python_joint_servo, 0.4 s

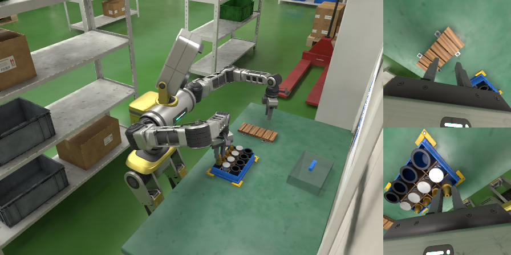R joints 112 4 -105 111 -73 70 -48, 294 51 101, 0 0 -100, -51 -86 0, 21. L joints 84 81 -72 98 91 -102 -132, 390 449 142, 0 0 -100, 51 -86 0, 40. Torso joints 389. Base. Camera 758 -1018 1059, -41 71 -57, 86 51 1
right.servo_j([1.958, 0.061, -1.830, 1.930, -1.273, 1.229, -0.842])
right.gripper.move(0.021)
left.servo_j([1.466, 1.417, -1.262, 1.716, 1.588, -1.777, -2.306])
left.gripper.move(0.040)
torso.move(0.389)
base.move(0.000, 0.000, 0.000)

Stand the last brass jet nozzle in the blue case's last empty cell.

right.servo_j([1.911, 0.042, -1.883, 1.931, -1.338, 1.183, -0.819])
right.gripper.move(0.000)
